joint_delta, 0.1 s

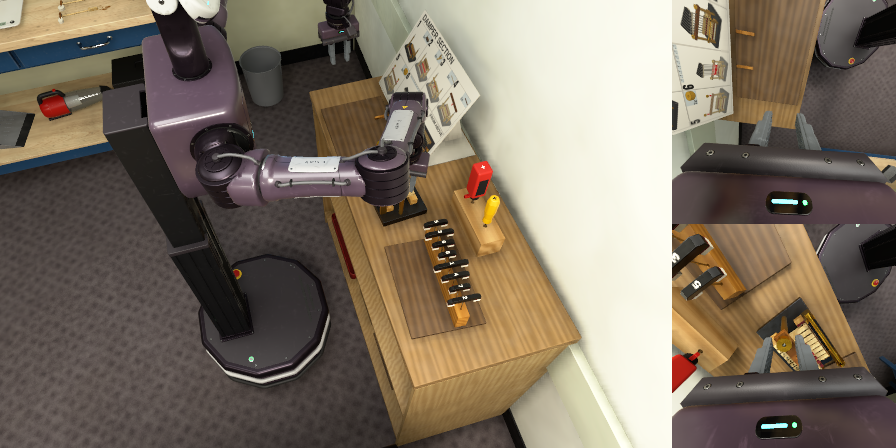R joints 98 25 -112 91 -72 7 94, 502 -105 154, 0 0 -100, -87 48 0, 32. L joints 130 62 -130 109 -81 16 -135, 447 334 260, 0 0 -100, -100 -6 0, 33. Torso joints 841. Base. Camera 149 -869 1229, 11 54 -83, 96 -26 -4

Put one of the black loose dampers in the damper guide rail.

R523505492509498518497530 L501500500500500500500500 B500500500
